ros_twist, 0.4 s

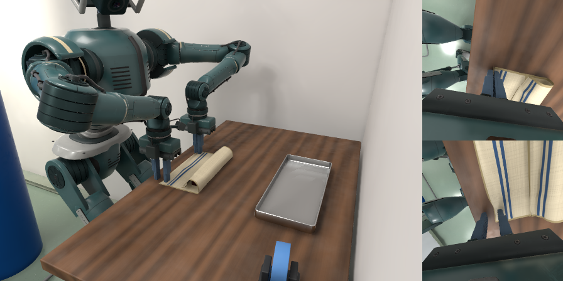R 286 -111 13, 0 0 -100, 100 1 0, 23. L 294 96 13, 0 0 -100, 100 2 0, 2. Base. Camera 757 -745 460, -41 82 -39, 90 44 0

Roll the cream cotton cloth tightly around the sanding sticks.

right_twist: {linear: {x: 0.005, y: 0.000, z: -0.001}, angular: {x: 0.01, y: 0.01, z: 0.00}}
right_gripper: {position: 0.018}
left_twist: {linear: {x: 0.000, y: 0.000, z: 0.000}, angular: {x: 0.00, y: 0.00, z: 0.00}}
left_gripper: {position: 0.000}
cmd_vel: {linear: {x: 0.000, y: 0.000}, angular: {z: 0.000}}
